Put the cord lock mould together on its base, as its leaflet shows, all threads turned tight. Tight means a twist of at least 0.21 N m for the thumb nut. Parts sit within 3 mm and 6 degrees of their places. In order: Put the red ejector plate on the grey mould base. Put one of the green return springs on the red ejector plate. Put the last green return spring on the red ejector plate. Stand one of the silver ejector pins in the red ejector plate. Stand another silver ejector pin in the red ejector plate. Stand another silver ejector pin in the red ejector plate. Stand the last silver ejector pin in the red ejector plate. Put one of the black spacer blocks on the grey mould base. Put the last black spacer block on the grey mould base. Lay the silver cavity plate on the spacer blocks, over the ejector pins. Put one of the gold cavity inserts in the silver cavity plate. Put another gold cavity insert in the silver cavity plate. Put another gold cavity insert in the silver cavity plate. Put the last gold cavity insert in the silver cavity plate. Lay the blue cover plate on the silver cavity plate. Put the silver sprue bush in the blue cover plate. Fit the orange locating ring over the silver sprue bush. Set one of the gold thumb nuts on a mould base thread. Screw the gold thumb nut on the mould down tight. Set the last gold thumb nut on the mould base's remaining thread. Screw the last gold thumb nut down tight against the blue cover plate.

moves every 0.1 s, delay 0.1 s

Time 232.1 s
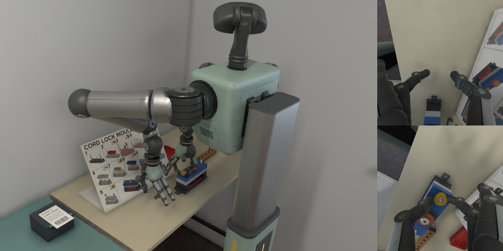C526 R512726597500600500400500495025t500479645i523580644m500521647r477578645e534628661 L478729558499600500420499560042t500530645i523398629m500471647r477400631e422620528

R501499499500444500500t500497500m500502500
R501499499500443500500t500496500m500503500e494488498
R501499500500443500500m500503500
R500499500500443500500i500507496m500502500r500508496
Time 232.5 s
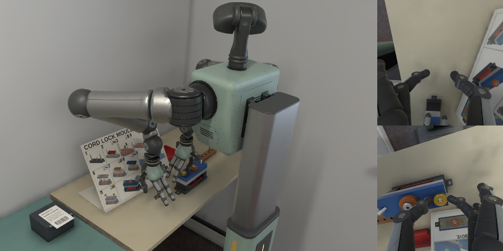C526 R512726597500600500435500424029t500476645i523580644m500523646r477578645e531623660 L478729558500600500420499560042t500530645i523398629m500471647r477400631e422620528

R501500500500443500500i500513492r500514492e494489497
R501500500500443500500t500499500i500514492r500514492
R501499500500444500500i500513491r500513491e494487497
R501499499500443500500t500499500i500511492r500512491
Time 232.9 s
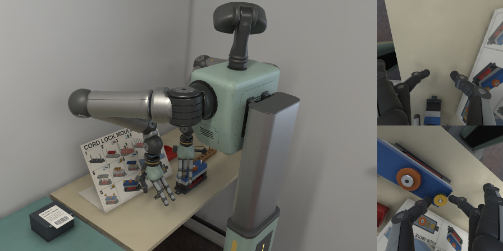C526 R512727597500600500515500401033t500474645i523591638m500525646r477589639e528618658 L478729558499600500420499560042t500530645i523398629m500471647r477400631e422620528

R501499500500443500500t500501500i500508493m500498500r500510492e493486495
R501499500500444500500t500505500m500495500
R501499500500444500500
R501499500500445500500m500495500e494487496
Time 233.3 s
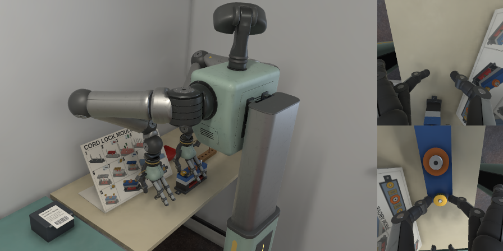C526 R511726597499600500590501456029t500476645i523602630m500522647r477602630e524612655 L478729558500600500420499560042t500530645i523398629m500471647r477400631e422620528

R501500500500451500500t500505500m500495500
R501500499500491500500t500504499i500499501m500494498r500499501
R501500499499534500500t500508497i500496504m500487495r500495504e506507506
R502500499499553501500t500512495i500494505m500481492r500494505
